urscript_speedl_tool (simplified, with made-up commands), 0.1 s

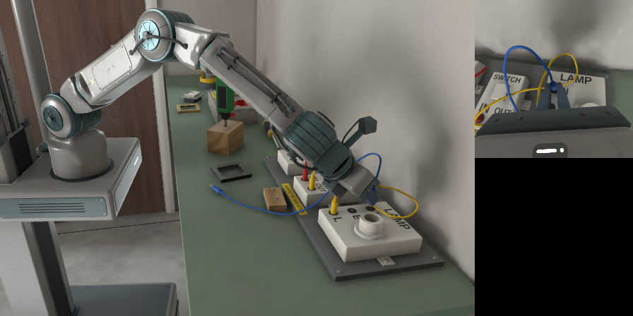R 261 404 672, 63 71 31, 42 2 -91, 10. Base. Camera 482, 0 43 90, 100 1 0

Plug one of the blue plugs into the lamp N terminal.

speedl(in_tool([0.000, 0.000, 0.000, 0.00, 0.00, 0.00]), a=5)
rq_move(255)
set_base([0.000, 0.000, 0.00])
